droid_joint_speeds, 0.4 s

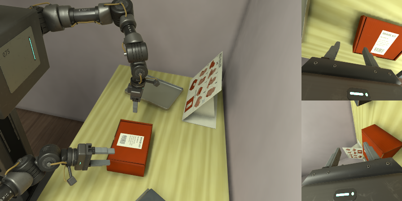R joints 23 45 -77 129 47 -39 -62, 497 -169 173, 90 35 -24, -26 1 -97, 70. L joints 100 17 -115 92 -67 9 -17, 549 155 171, 0 0 -100, -2 -100 0, 70. Torso joints 782. Base. Camera 661 -691 917, -4 77 -64, 99 12 8

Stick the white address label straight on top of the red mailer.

[-0.01, -0.01, 0.00, 0.01, 0.01, 0.00, -0.02, 0.37, 0.00, 0.01, 0.00, 0.00, 0.00, 0.00, 0.00, 0.36, 0.000, 0.000, 0.000, 0.000]
